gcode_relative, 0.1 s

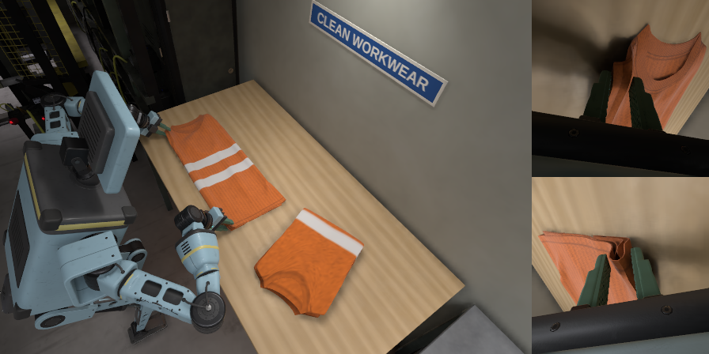R 501 -218 31, 64 -1 -77, -77 1 -64, 25. L 497 400 30, 64 0 -77, 77 1 64, 22. Base. Camera 264 -805 1104, 36 52 -78, 84 -54 3

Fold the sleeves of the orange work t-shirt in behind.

T1 G91 G1 X0.0 Y0.0 Z0.0 A0.0 B0.0 C0.0 S26.2
T2 G91 G1 X0.0 Y0.0 Z0.0 A0.0 B0.0 C0.0 S26.3
